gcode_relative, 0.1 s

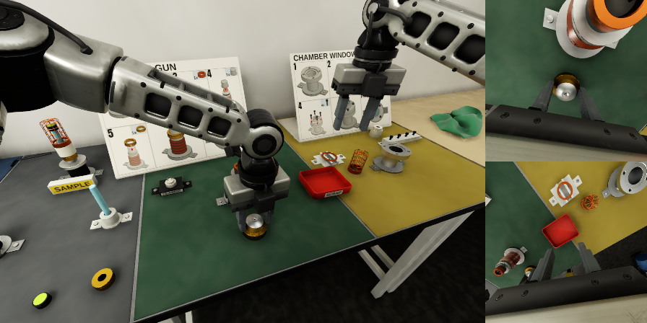R 567 -199 183, 0 0 -100, 0 -100 0, 46. L 407 4 30, 0 0 -100, 42 -91 0, 46. Base. Head 5 37. Camera 127 7 394, 80 6 -60, 8 -100 0

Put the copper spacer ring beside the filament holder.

T2 G91 G1 X0.0 Y0.0 Z11.9
